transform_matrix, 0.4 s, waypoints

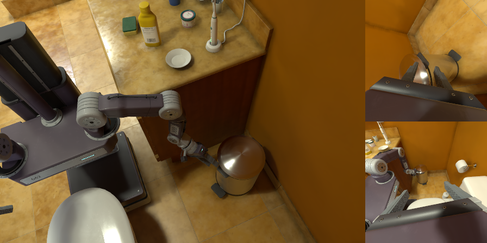R 410 -71 979, -3 79 -61, 99 12 11, 110. L 264 584 395, 51 48 -71, -55 -45 -70, 50. Camera 689 369 1671, -49 12 -87, 38 92 -9
right matrix: -0.154 0.988 -0.028 0.410 0.601 0.116 0.791 -0.071 0.784 0.105 -0.612 0.979; gripper: 0.110
left matrix: 0.658 -0.549 0.515 0.264 -0.752 -0.453 0.479 0.584 -0.030 -0.703 -0.711 0.395; gripper: 0.050

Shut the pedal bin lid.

right matrix: -0.155 0.988 -0.028 0.410 0.600 0.116 0.791 -0.072 0.785 0.106 -0.611 0.979
left matrix: 0.669 -0.577 0.469 0.245 -0.742 -0.484 0.464 0.567 -0.040 -0.658 -0.752 0.430
